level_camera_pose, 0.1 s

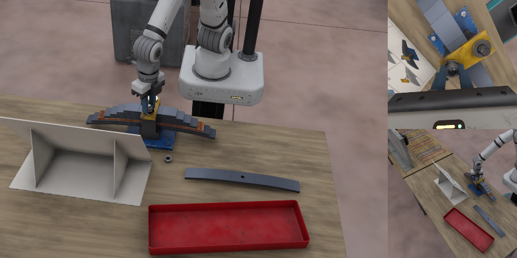R -101 902 1099, 0 100 0, 61 0 80, 24. Base. Camera 1059, 4 67 74, 100 -6 0
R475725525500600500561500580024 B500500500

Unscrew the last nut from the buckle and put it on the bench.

R475725525500600500514500599000
